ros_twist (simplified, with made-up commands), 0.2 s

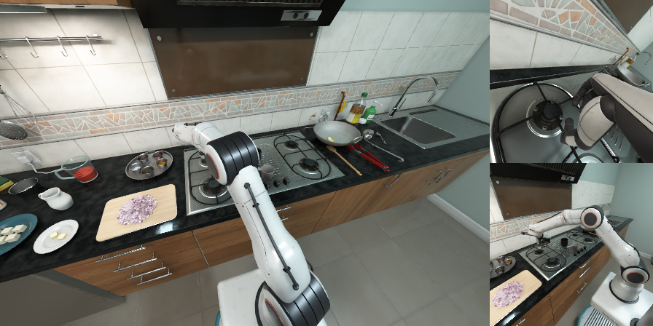R 798 113 67, 14 -1 -99, 57 -82 8, 19, tips 24 38 155, 24 95 156, 9 61 105, -14 57 94, -31 55 85. Base. Head -16 42. Camera 23 134 679, 71 -21 -67, -28 -96 0

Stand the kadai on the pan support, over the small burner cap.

twist: {linear: {x: 0.040, y: -0.015, z: -0.022}, angular: {x: -0.05, y: 0.10, z: 0.72}}
gripper: {position: 0.018}
thumb: {thumb_x: 0.000, thumb_y: 0.000, thumb_z: 0.000}
index: {index_x: 0.000, index_y: 0.000, index_z: 0.000}
middle: {middle_x: 0.000, middle_y: 0.000, middle_z: 0.000}
ring: {ring_x: 0.000, ring_y: 0.000, ring_z: 0.000}
little: {little_x: 0.000, little_y: 0.000, little_z: 0.000}
cmd_vel: {linear: {x: 0.000, y: 0.000}, angular: {z: 0.00}}
head: {pan: 0.00, tilt: 0.00}
